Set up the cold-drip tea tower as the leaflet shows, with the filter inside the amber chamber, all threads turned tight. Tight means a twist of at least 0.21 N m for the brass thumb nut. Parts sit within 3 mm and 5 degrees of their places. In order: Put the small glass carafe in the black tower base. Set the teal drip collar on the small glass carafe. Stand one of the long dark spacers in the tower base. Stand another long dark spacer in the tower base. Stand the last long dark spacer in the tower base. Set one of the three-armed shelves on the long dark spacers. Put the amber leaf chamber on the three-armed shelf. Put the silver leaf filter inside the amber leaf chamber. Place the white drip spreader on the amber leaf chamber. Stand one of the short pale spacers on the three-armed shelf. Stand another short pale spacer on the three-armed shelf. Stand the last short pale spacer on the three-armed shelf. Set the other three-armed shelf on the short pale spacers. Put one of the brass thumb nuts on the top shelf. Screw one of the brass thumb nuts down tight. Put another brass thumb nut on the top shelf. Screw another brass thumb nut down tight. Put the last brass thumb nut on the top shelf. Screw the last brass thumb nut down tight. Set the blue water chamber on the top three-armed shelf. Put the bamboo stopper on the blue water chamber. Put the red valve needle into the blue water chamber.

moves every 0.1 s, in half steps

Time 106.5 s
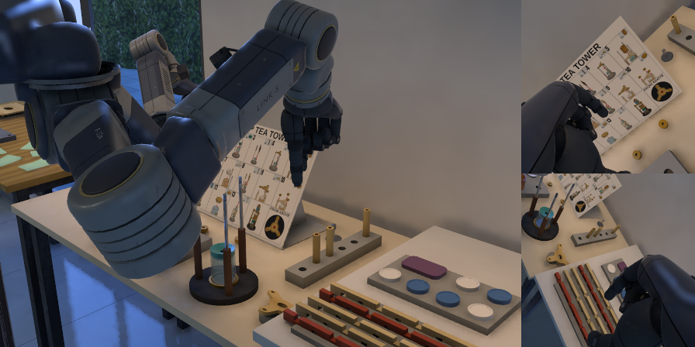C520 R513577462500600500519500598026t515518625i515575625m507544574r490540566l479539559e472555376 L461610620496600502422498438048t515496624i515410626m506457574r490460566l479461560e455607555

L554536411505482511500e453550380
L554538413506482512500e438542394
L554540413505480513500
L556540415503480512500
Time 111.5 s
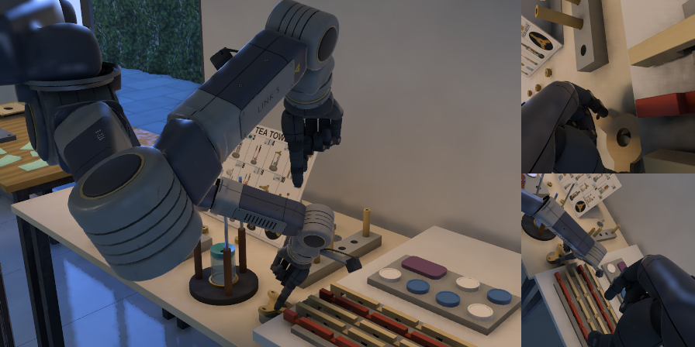C520 R513578461500600500519500598026t515518625i515575625m507544574r490540566l479539559e472555376 L509680546453588493481482403049t515497624i515410626m506457574r490460566l479461560e452606520

L495448497
L495466497
L496482499
hold
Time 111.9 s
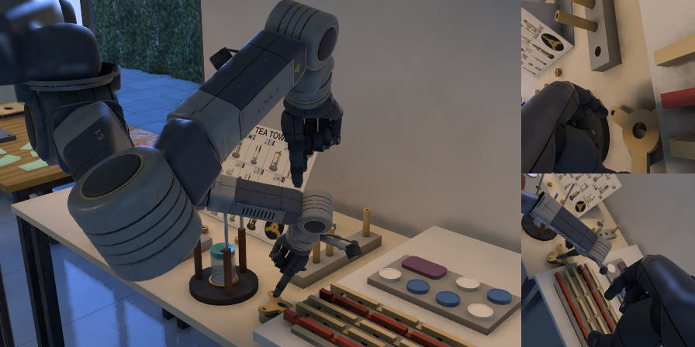C520 R513578461500600500519500598026t515518625i515575625m507544574r490540566l479539559e472555376 L509673546453588493481482403049t515497624i515410626m506457574r490460566l479461560e450607517

hold
hold
hold
L500520503
L504540505498502499500
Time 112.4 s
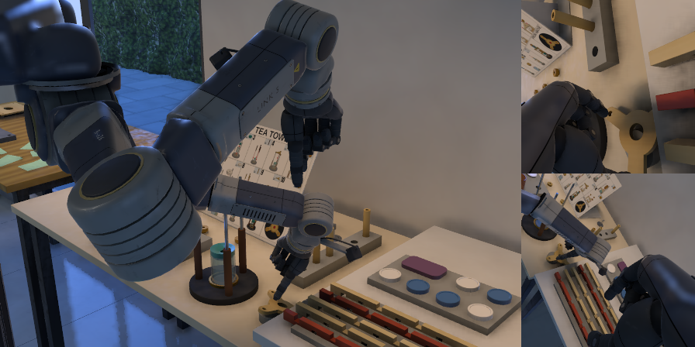C520 R513577461500600500519500598026t515518625i515575625m507544574r490540566l479539559e472555376 L509676546453588493481482404049t515497624i515410626m506457574r490460566l479461560e451607518

L501548506
L499544504498500499500
L499536502498500499500
L497528500
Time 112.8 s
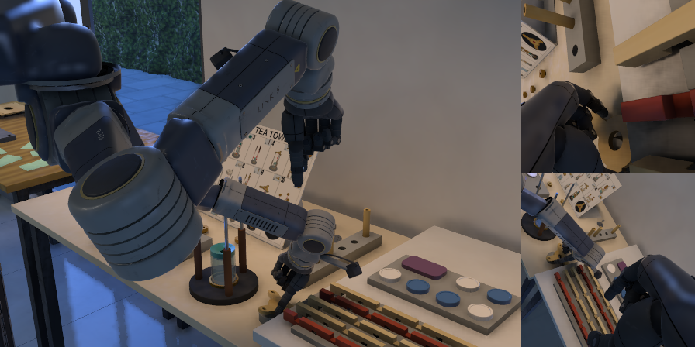C520 R513578461500600500519500598026t515518625i515575625m507544574r490540566l479539559e472555376 L509685546453588493480481404049t515497624i515410626m506457574r490460566l479461560e454606522

L497514500
hold
hold
hold
Li500499500
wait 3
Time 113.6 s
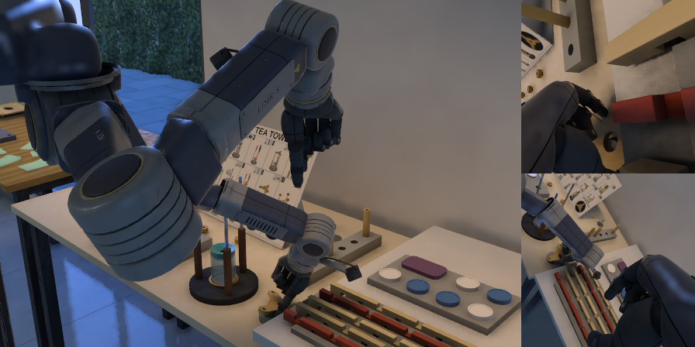C520 R513578461500600500519500598026t515518625i515575625m507544574r490540566l479539559e472555376 L509687546453588493480481404049t515497624i515409626m506457574r490460566l479461560e455605523

L497496500
L497480500
L497462500e489500477
L496448499
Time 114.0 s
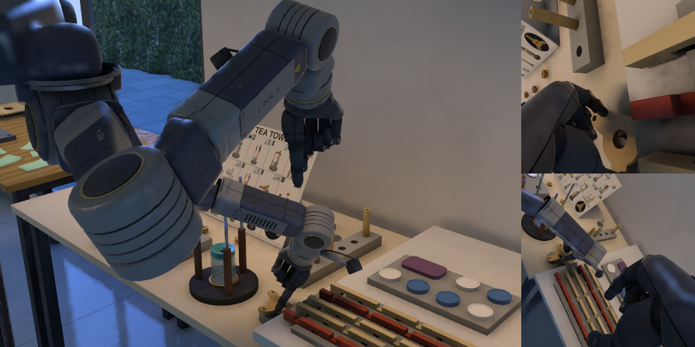C520 R513577461500600500519500598026t515518625i515575625m507544574r490540566l479539559e472555376 L509681546453588492480481404049t515497624i515409626m506457574r490460566l479461560e453606520

L493442500500498500500
L493456500
L493474500
L496488499
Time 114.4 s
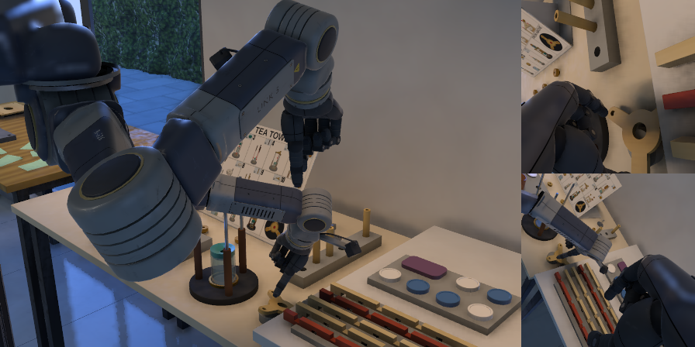C520 R513577461500600500519500598026t515518625i515575625m507544574r490540566l479539559e472555376 L508673546453588492481481404049t515497624i515409626m506457574r490460566l479461560e450607516

hold
hold
hold
L500520503t500497500i500502500
L502542504498500499500t500492500i500507500m500500498r500499499l500499498
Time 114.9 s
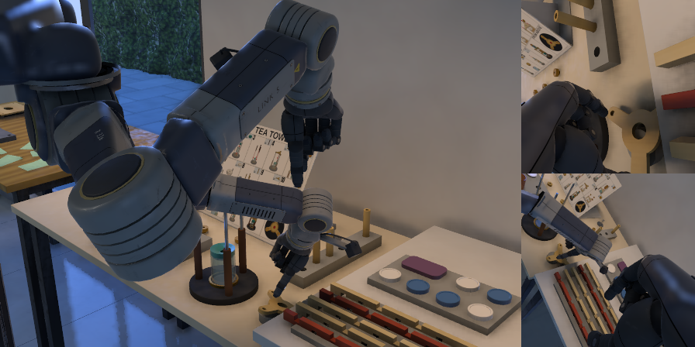C520 R513577461500600500519500598026t515518625i515575625m507544574r490540566l479539559e472555376 L509675546453588492481481404049t515496624i515410626m506457574r490460566l479461560e450607517

L502550504t500497500i500502500m500499500r499500500l500499500
L500546503t500502500i500498500m500500501r500500501
L499536502500502500500t500505500i500496500r500500501l500500501
L497526500
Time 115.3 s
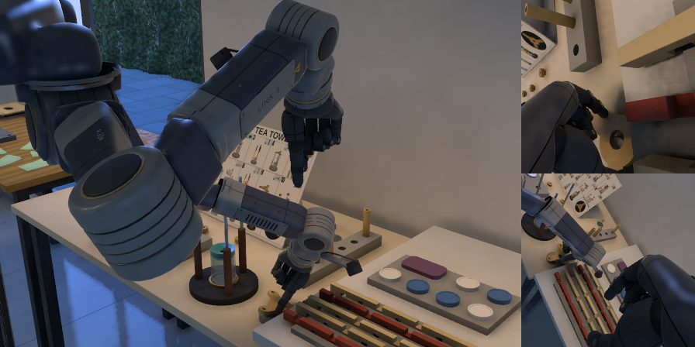C520 R514578461500600500519500598026t515518625i515575625m507544574r490540566l479539559e472555376 L509685546453588492480480404047t515495625i515410626m506456574r490460566l479461560e454605522

L497514500
hold
hold
hold
Lt500501500i500499500
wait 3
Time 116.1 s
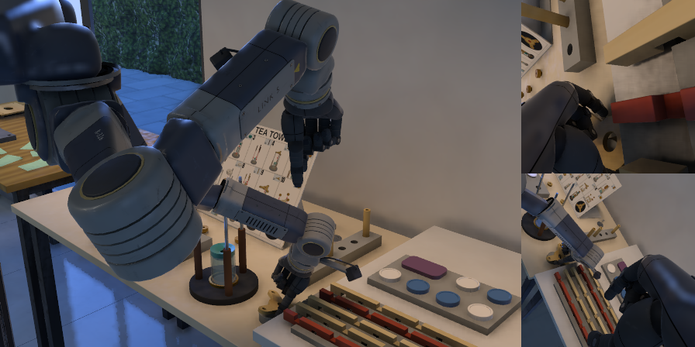C520 R513577461500600500519500598026t515518625i515575625m507544574r490540566l479539559e472555376 L509687546453588492480481404049t515497625i515409626m506457575r490460566l479461560e455605522

L497494500
L497480500
L497462500
L494448501
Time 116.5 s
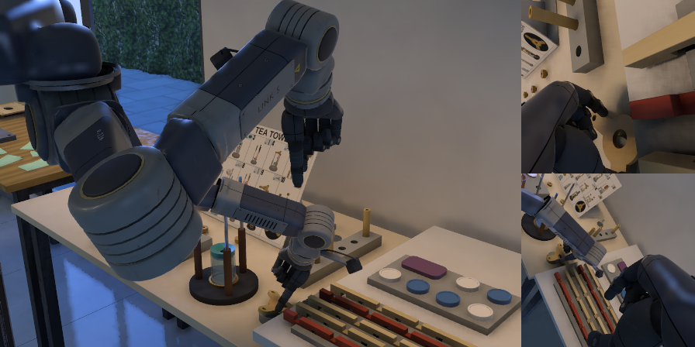C520 R513578461500600500519500598026t515518625i515575625m507544574r490540566l479539559e472555376 L510681546453588492480481404049t515497625i515409626m506457575r490460566l479461560e453606520

L493442500500498500500
L493456500
L496472499
L496488499
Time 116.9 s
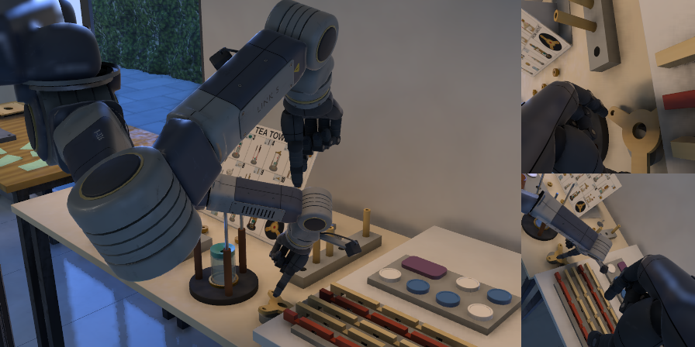C520 R513577461500600500519500598026t515518625i515575625m507544574r490540566l479539559e472555376 L509673546453588492481481404049t515497625i515409626m506457575r490460566l479461560e450607517

L497496500
hold
hold
L500520503498500499500t500498500i500502500m500500499
L502540504t500493500i500507500m500500498r500500498l500500498
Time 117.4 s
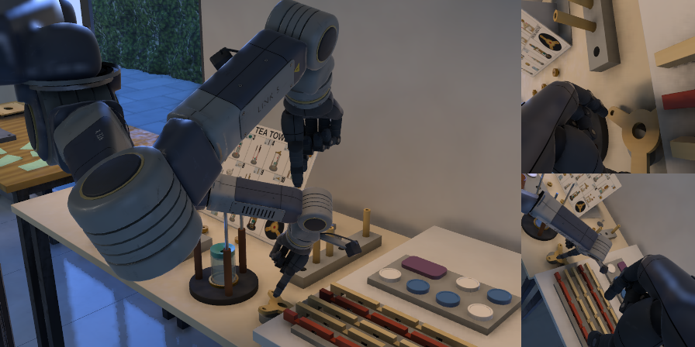C520 R513577461500600500519500598026t515518625i515575625m507544574r490540566l479539559e472555376 L509674546453588491481480404049t515497625i515410626m506457575r490460566l479461560e450607518

L502548504t500497500i500502500m500500499r499500500l501500500
L502546501498502499500t500501500i500498500m500500501
L499538502t500504500m500500501r500500501l500500501
L497526500
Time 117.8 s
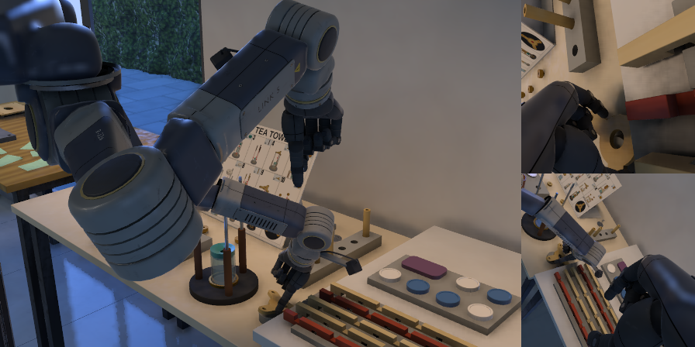C520 R514578461500600500519500598026t515518625i515575625m507544574r490540566l479539559e472555376 L509684546453588491480479404047t515495625i515410626m506457574r490460566l479461560e453606522

L497512500
hold
hold
Lt500497500i500503500
Lt500489500i500511500
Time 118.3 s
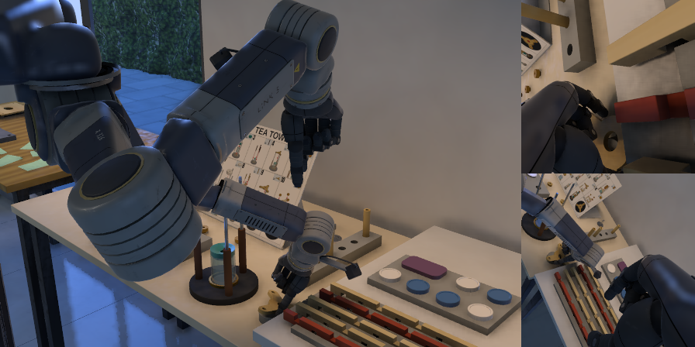C520 R513577461500600500519500598026t515518625i515575625m507544574r490540566l479539559e472555376 L510686546454588491480480404048t515496625i515410626m506457574r490460566l478461560e454606522

hold
Lt500490500i500511500
Lt500501500i501501500
Lt500496500i501505500m500500498r500500498l501500499
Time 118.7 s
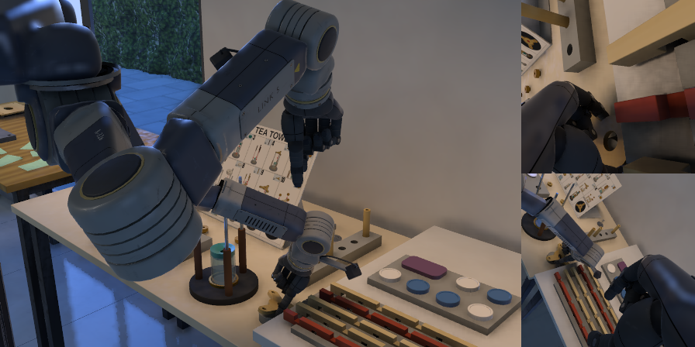C520 R513578461500600500519500598026t515518625i515575625m507544574r490540566l479539559e472555376 L510686546454588491480479404039t515490625i515417626m506457574r490460566l478461560e454606522

Lt500491499i501510499m500500497r500500497l501500497
Lm500500497
Lt501489499i501511499m500500497r500500497
Lt501488499m500500497r500500497l501500498
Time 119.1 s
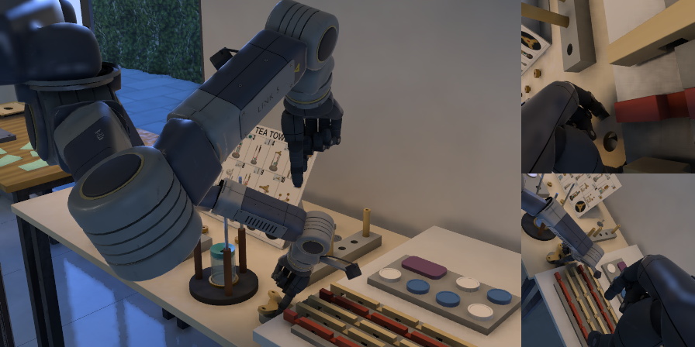C520 R513577461500600500519500598026t515518625i515575625m507544574r490540566l479539559e472555376 L509686546454588491480479404038t515490624i515418625m506456570r490460562l479461557e454606522

Lm500500497l501500498
Lm500500497r500500497l500500498
Li500511499m500500497l500500498
hold
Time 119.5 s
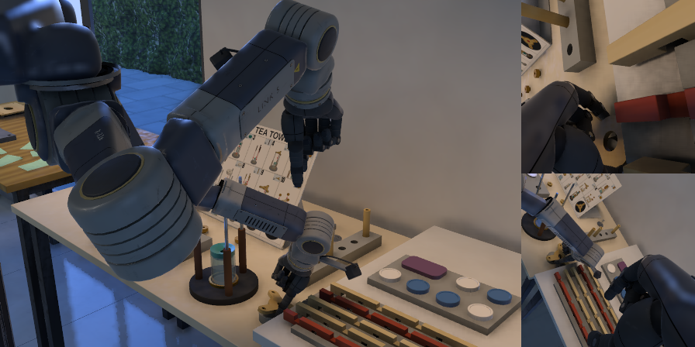C520 R513577461500600500519500598026t515518625i515575625m507544574r490540566l479539559e472555376 L509686546454588491480479404038t515490624i515418625m506456567r490460559l479461554e454606522

L496494502m500500497r500499497l500499498
L496486502
L496480502e498496489
L496476502m500499498r499499499l500499499e498496486
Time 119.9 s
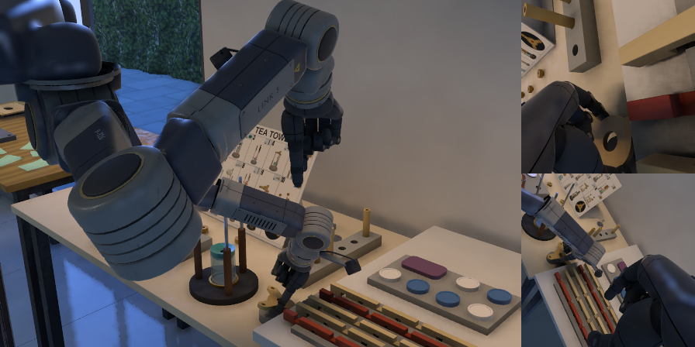C520 R513577461500600500519500598026t515518625i515575625m507544574r490540566l479539559e472555376 L509683546454588491480479404038t516490624i515418625m506456564r490459557l479460552e453606521

L496474502
L495474504
L495472504r500498499l500499499
L496474502
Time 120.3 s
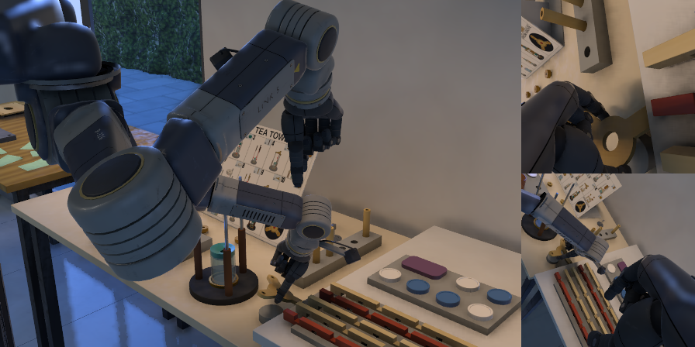C520 R513578461500600500519500598026t515518625i515575625m507544574r490540566l479539559e472555376 L509677547454588491480480404037t516489624i515418625m506455563r490458556l478458551e451607518

L497484500
Lt500488499i501512499
L499498502
Lt500489499i501511499
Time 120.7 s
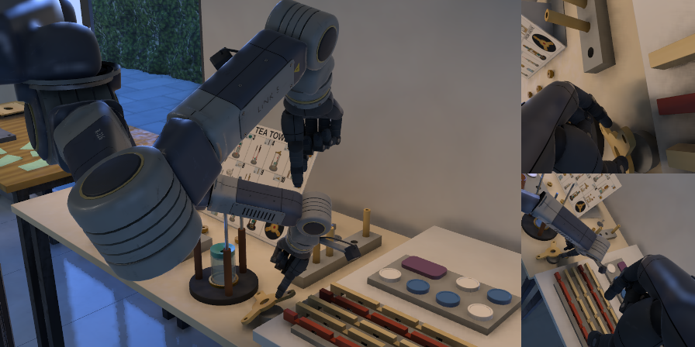C520 R513578461500600500519500598026t515518625i515575625m507544574r490540566l479539559e472555376 L509676547454588491480479404021t516479624i516429625m506455563r490457556l478458551e450607518

Lt500491499i501509499
Lt499504501i499495501m500501508r500502507l501502506
hold
Li499492501
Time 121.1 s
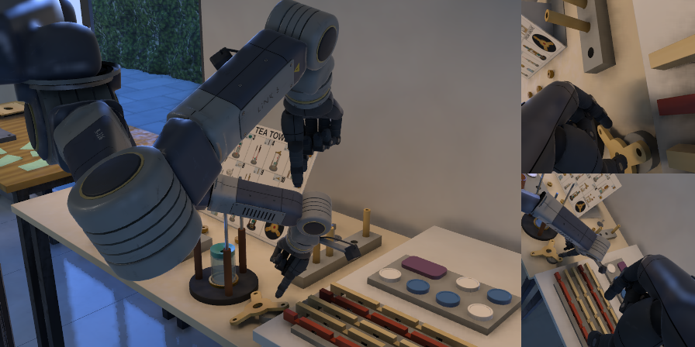C520 R513577461500600500519500598026t515518625i515575625m507544574r490540566l479539559e472555376 L509676547454588491480479404023t515480624i515427625m506457570r490459562l479460556e450607518

Lm500500506
Lr500500502l500500502
Lr500500502
L497488500r500500502
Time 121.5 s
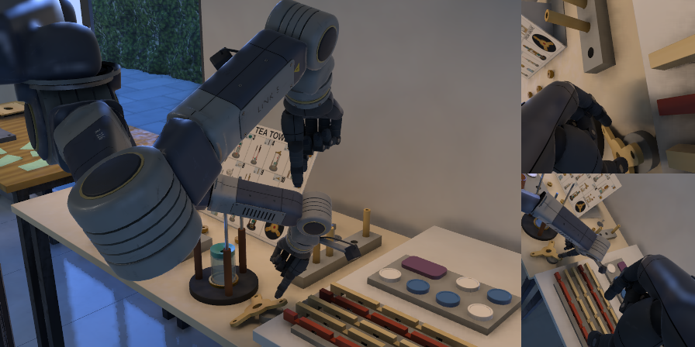C520 R513578461500600500519500598026t515518625i515575625m507544574r490540566l479539559e472555376 L509676547454588491480479404026t515481624i515425625m506457574r490459564l478460558e450607518

L497464500r500500502l500501501
L497462500r500501501
Lr500501501
hold
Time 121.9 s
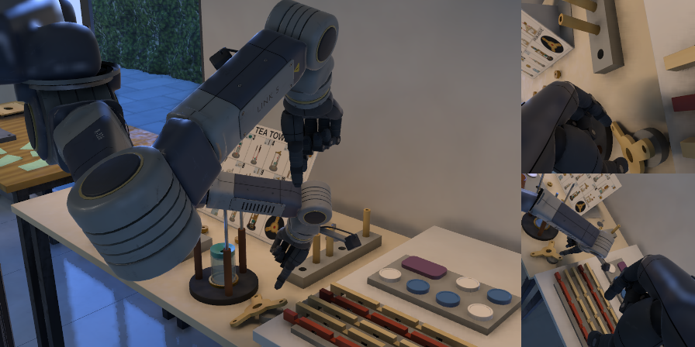C520 R513577461500600500519500598026t515518625i515575625m507544574r490540566l479539559e472555376 L509671547454588491480479404026t515481624i515425625m506457574r490460566l478461559e449607516

hold
L499470502
L497436500
L497410500
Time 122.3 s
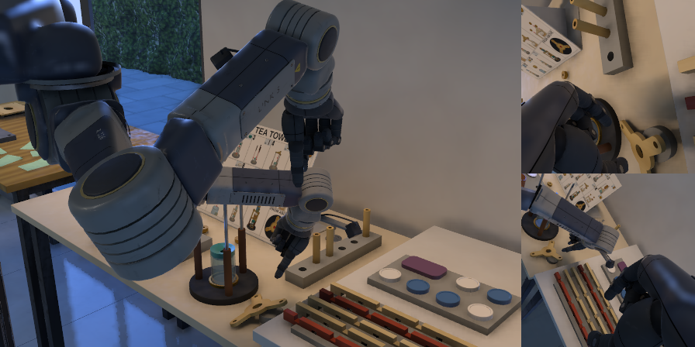C520 R514578461500600500519500598026t515518625i515575625m507544574r490540566l479539559e472555376 L509662547454588491480479404026t515481624i515425625m506457574r490460566l478461559e449607515

L496396502
L496390502
L495392504500502497500e511480481
L489410505496508485500
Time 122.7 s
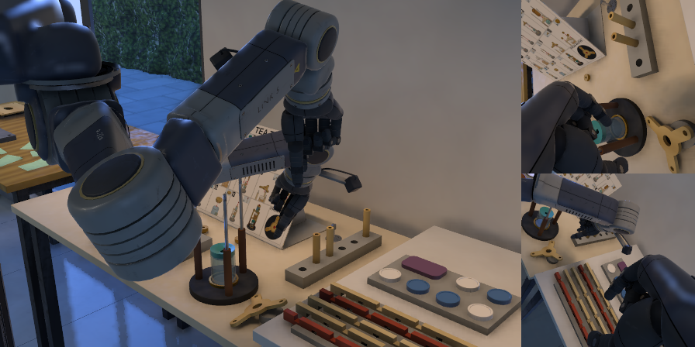C520 R514578461500600500519500598026t515518625i515575625m507544574r490540566l479539559e472555376 L509639547456590491478480405026t515481624i515425625m506457574r490460566l478461559e450604511

L483432507494516474500
L475446514493520468500
L472454519493518468500
L469462522490516469500
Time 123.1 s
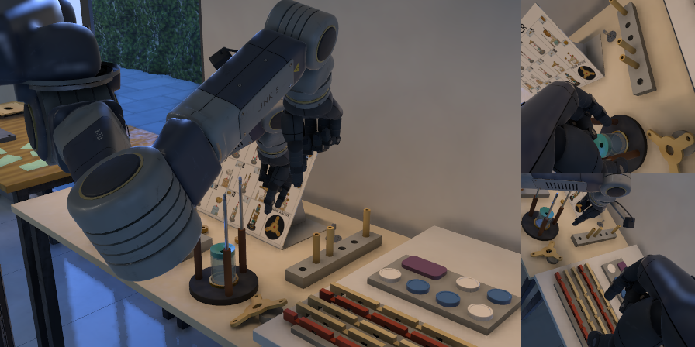C520 R513577461500600500519500598026t515518625i515575625m507544574r490540566l479539559e472555376 L505627550478597491461482410026t515481624i515425625m506457574r490460566l478461559e441609510

L467468526489518467500
L464476526489518467500
L461480527489516467500
L460482528488516469500
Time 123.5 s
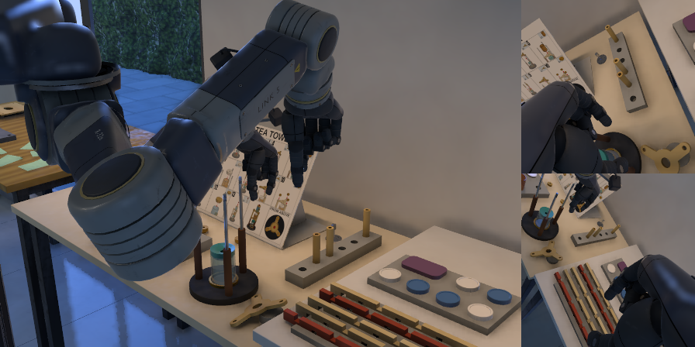C520 R513578461500600500519500598026t515518625i515575625m507544574r490540566l479539559e472555376 L498622555500599484445486417026t515481624i515425625m506457574r490460566l478461559e431617514

L461484531485516470500
L461486531483516468500
L461488531483516468500
L461488531482516470500e454520536
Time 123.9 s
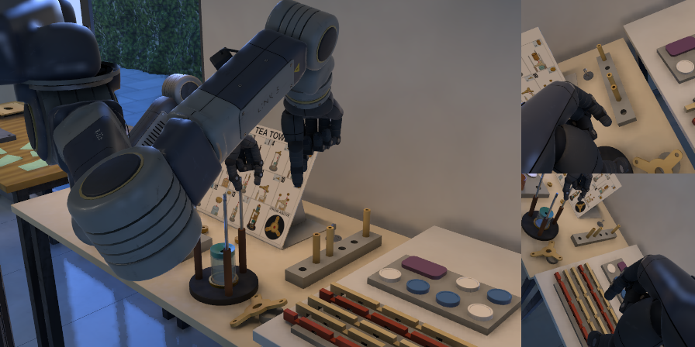C520 R513577461500600500519500598026t515518625i515575625m507544574r490540566l479539559e472555376 L491619561520594471433492426026t515481624i515425625m506457574r490460566l478461559e420623522

L461486531479514470500
L461486531478514472500
L460486533478516472500
L458486534476516471500
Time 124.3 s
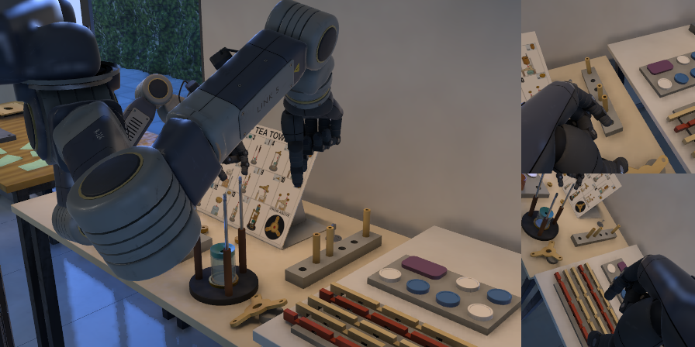C520 R513577461500600500519500598026t515518625i515575625m507544574r490540566l479539559e472555376 L483616568534582454424496436026t515481624i515425625m506457574r490460566l478461559e411626530

L456486535475514473500
L453486538474514474500
L453486538476512478500
L468492524485506487500e448502539
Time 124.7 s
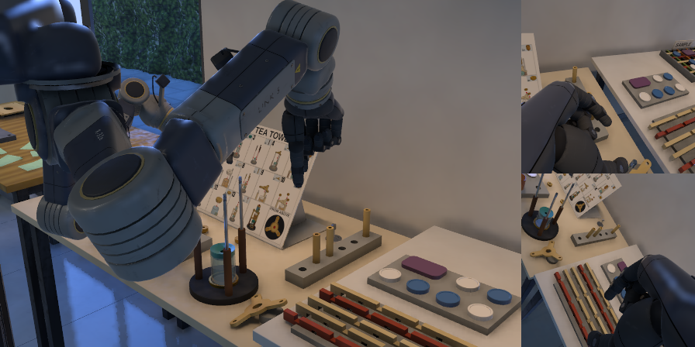C520 R514578461500600500519500598026t515518625i515575625m507544574r490540566l479539559e472555376 L474613575542566438418499443026t515481624i515425625m506457574r490460566l478461559e401628540

Le495500504
L500498497497502498500
hold
L498500499500500500500
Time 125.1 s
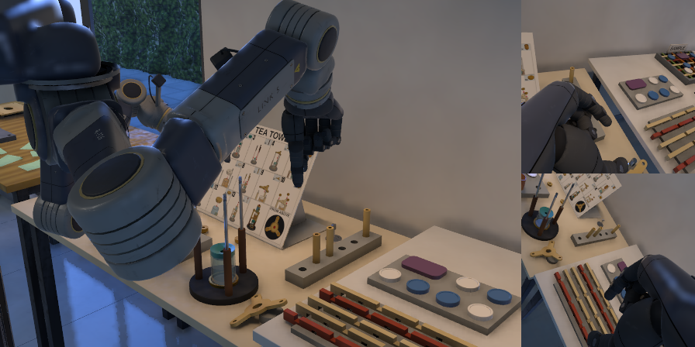C520 R514578461500600500519500598026t515518625i515575625m507544574r490540566l479539559e472555376 L474612575543564436417500444026t515481624i515425625m506457574r490460566l478461559e399627541

hold
hold
B500501500
B500508500
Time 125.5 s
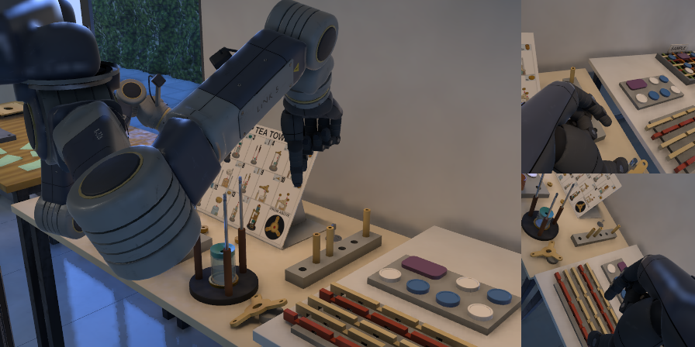C520 R513578462500600500519500598026t515518625i515575625m507544574r490540566l479539559e472555376 L473612575543564437417500444026t515481624i515425625m506457574r490460566l478461559e399628541

B500521500
B500535500
B499547501
B499555501
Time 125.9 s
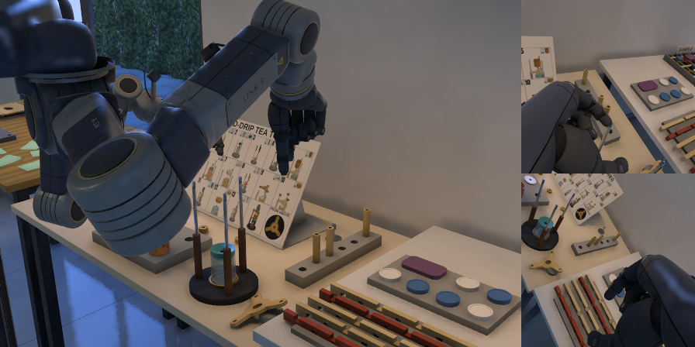C520 R508578477500600500519500598026t515518625i515575625m507544574r490540566l479539559e468555389 L468612591543565437417500444026t515481624i515425625m506457574r490460566l478461559e394627554

B500558501
B500557501
B499551501
B499541500
